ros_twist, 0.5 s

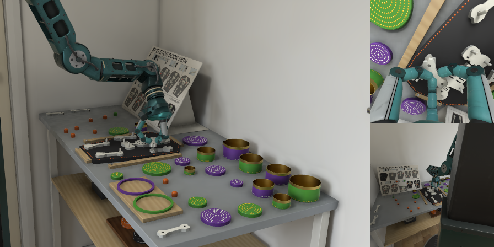R 427 196 30, 0 0 -100, -63 77 0, 8, tips 0 -8 136, 18 10 136, -7 4 136. Base. Camera 658 -1321 593, -9 95 -30, 99 10 4

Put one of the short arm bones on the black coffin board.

twist: {linear: {x: 0.000, y: 0.000, z: -0.022}, angular: {x: 0.00, y: 0.00, z: 0.00}}
gripper: {position: 0.000}
thumb: {thumb_x: 0.000, thumb_y: 0.000, thumb_z: 0.000}
index: {index_x: 0.000, index_y: 0.000, index_z: 0.000}
middle: {middle_x: 0.000, middle_y: 0.000, middle_z: 0.000}
cmd_vel: {linear: {x: 0.000, y: 0.000}, angular: {z: 0.000}}
